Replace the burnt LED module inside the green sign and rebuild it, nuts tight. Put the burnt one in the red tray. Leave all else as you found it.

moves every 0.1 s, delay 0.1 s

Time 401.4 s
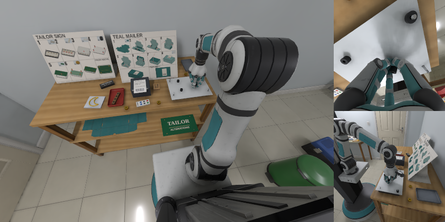C555 R546626397500600500531500405019t500496646i508504647m514520651r486520651l493505649e541531301 E489555

Rr500499499
Rm499499499
Rm499498499r501498499
Rm499498499
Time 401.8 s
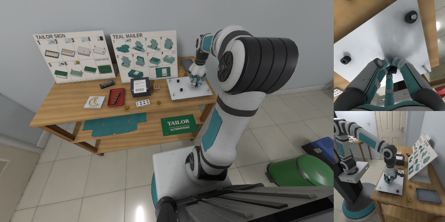C555 R546626397500600500531500405017t500496646i508504647m513519650r486519650l493505649e541531301 E489555

hold
Rr501499499
Rm499499499
Rr501499499
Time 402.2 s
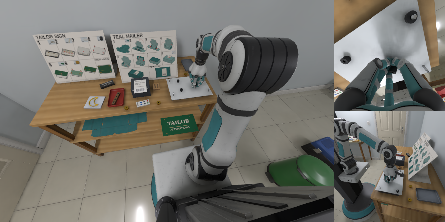C555 R546626397500600500531500405016t500496646i507504647m513518649r487518649l493505649e541531301 E489555

Rm499499499r501498499
Rm499498499
R501500499
R501501499r502498499
